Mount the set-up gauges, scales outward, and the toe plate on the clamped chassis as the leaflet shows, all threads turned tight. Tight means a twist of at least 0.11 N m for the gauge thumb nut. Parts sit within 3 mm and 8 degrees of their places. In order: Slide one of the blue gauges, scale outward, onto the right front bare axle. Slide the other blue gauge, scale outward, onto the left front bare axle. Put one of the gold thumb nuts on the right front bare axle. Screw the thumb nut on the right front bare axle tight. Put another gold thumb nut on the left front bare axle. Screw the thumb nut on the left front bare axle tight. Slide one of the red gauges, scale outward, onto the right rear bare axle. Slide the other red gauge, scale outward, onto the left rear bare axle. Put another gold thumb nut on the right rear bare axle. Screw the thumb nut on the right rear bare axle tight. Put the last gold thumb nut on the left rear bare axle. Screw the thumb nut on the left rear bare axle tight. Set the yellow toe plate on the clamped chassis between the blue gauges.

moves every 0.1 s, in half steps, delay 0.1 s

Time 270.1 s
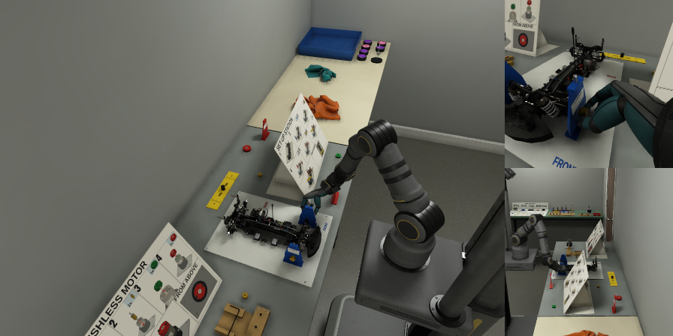C543 R539755451481577439408508538008t513525604i513556605m505536562e579650435

Rt501512496i502486495m500500498
Rt502519492i503478491
R500500500499500498500i503480492m500500497
R499500503495500489500t502519493i504480492m500500497
R497500504488500475500
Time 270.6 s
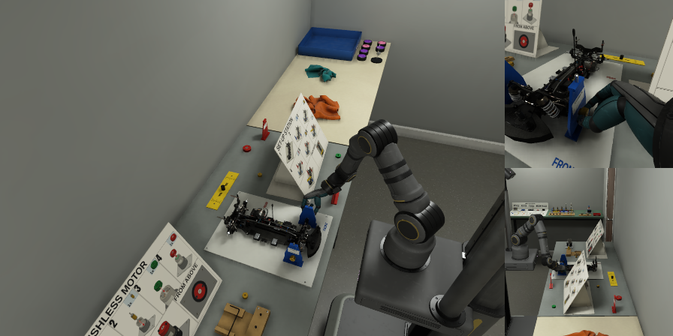C543 R539755451481577439408507539005t513528603i513553604m505536560e579650435

R495500504482500456500m500500497
R493500503475500441500
R492502502472498429500
R492504502468498422500m500500498
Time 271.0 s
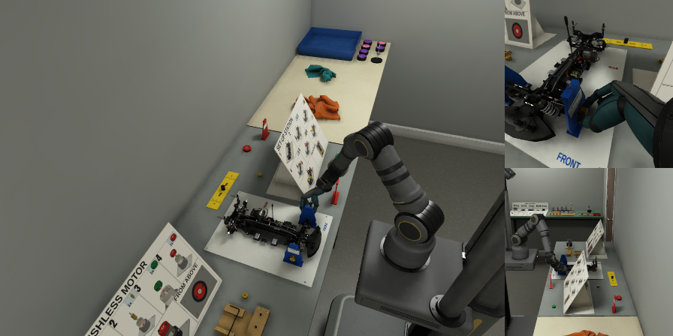C543 R539755452498573431413532537005t513527604i518552605m505537556e575650432

R492506502468500422500
R493508499470500426500t504520492m500500498
R496508497476500438500
R500508496481500454500t505521491i498484494m500501498
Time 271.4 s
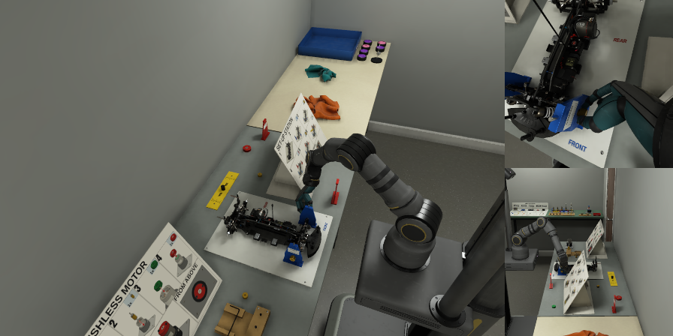C543 R538754452527552419437573526004t512527604i518550604m505537554e563660430

R503506496489500472500
R506506495
hold
hold
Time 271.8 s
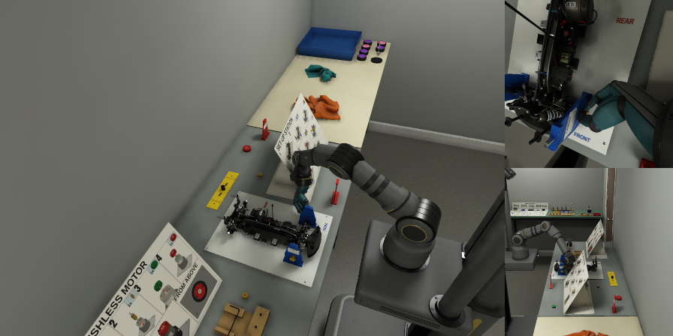C543 R537754452537539415454587520001t516530603i514549604m505537552e558667430

Rt500513495i501489496
Rt500504499i500496499
Rt500499500i500501500
Rt500499500
Rt500499500i501501500
Rt499498500i500501500
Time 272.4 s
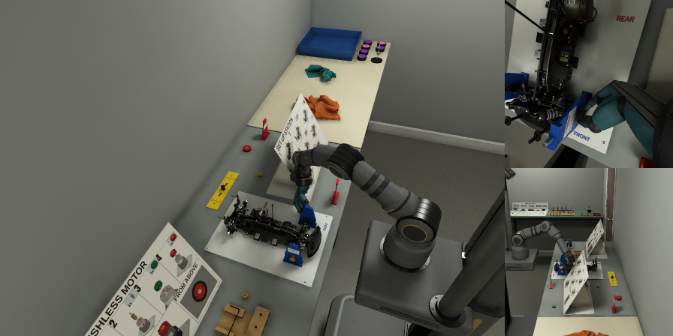C543 R538755452537539415455587520005t518527603i514552604m505537552e558667430

Rt498493500i500505500m500500502
Rt496490501i499508500m500500505
Rt495490502i499509501m500498506
Rt497495501i499504501m500499506
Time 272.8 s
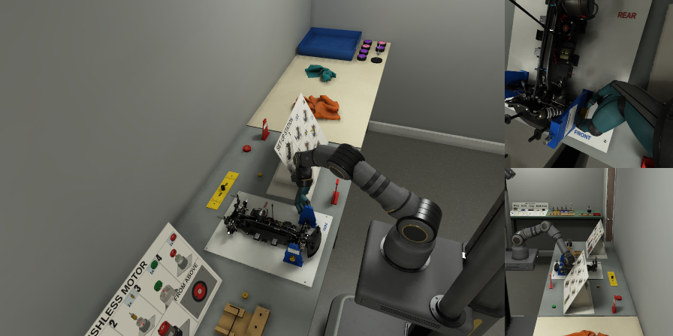C543 R538755452537538415455587520015t515520603i513558604m505537556e558667430

Rt499499501m500500505
Rt500501500
hold
Rm500500501
hold
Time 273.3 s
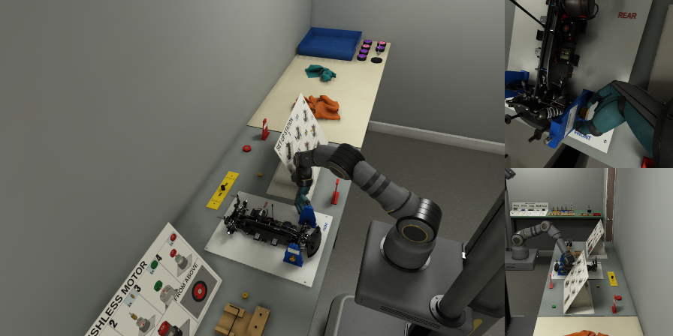C543 R538755452537538415454587520019t513517604i513561605m505536562e558667430

hold
R503494507t500502500i500497500
R505490515t500510498i501490498m500500499
R510480526t500503500i500497500m500501500
R513476533t500499500i500502500m500500501
R515476533i500503501m500500501
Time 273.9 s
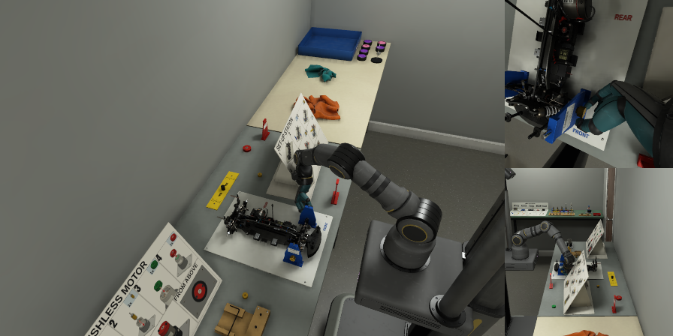C543 R539754454537538415454587520012t513523604i513557605m505536561e559667431

R511482524i500502500e501506506
R506490513e498506501
hold
hold
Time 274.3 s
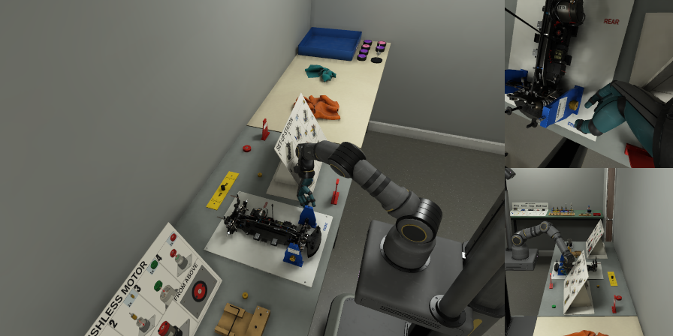C543 R541750458537538415454587520016t513519604i513560605m505536562e560668432

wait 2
Rt500499501i500502501
Rt500493501i500508501m499501509
Rt500483501i501516501m499508526
Rt500476500i502523499m498532539
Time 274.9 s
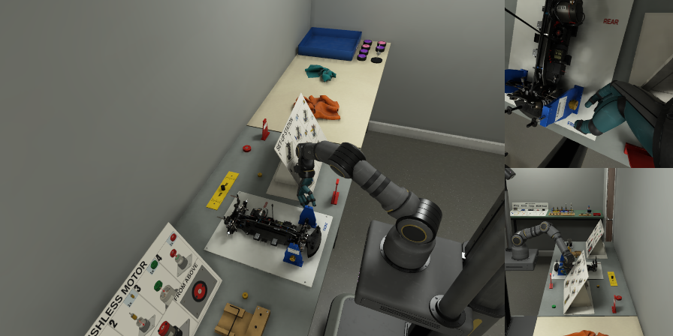C543 R541750458537538415454587520023t513515605i513565606m505536568e560668432

Rt500480499i504520498m499550531
Rt500486497i503510498m499544515
Rt500493498i503505498
hold
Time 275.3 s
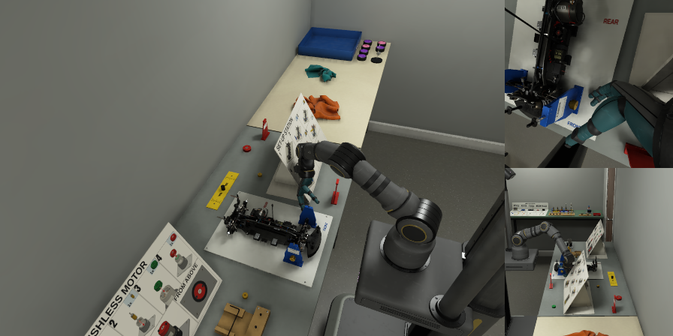C543 R541750458537538415454587520078t513493604i516587605m503581606e560668432

Ri501502500m500503500
hold
hold
R505484506504498509500t500502501i500494501m500498500
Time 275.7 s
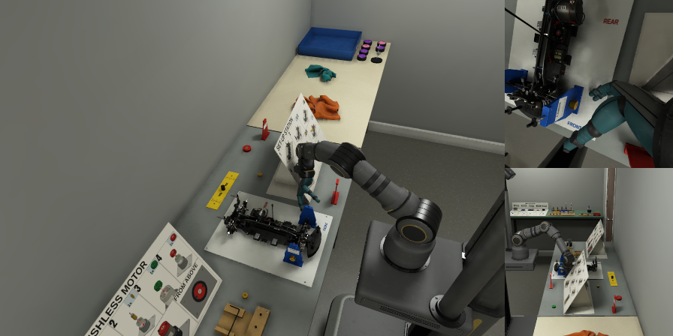C543 R541750458537538415454587520081t513489603i518590604m503590605e560668432

R512466512508496518500t500508501i500489501m500492500
R526438523516492534500t500511501i500488500m500488499
R534416530519490546500t500512501i500488500m500489500
R541400536524488555500i500488500m500488500
